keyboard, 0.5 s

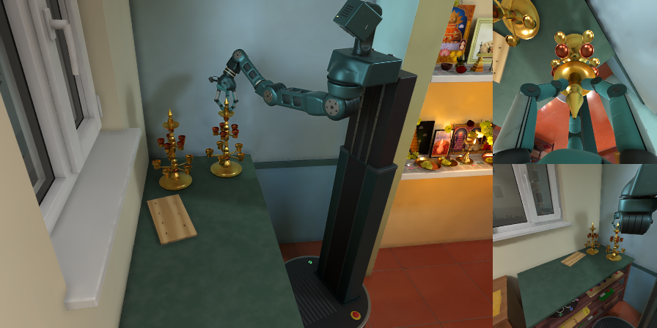R -76 654 1626, 0 100 0, 88 0 47, 27, tips 0 -21 153, 18 11 153, -20 11 152. Base. Camera 1019, 2 51 86, 100 -3 0

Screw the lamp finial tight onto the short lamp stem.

> e13 x19 thumb 0 4 -1 index -5 -2 -2 middle 4 -2 -1
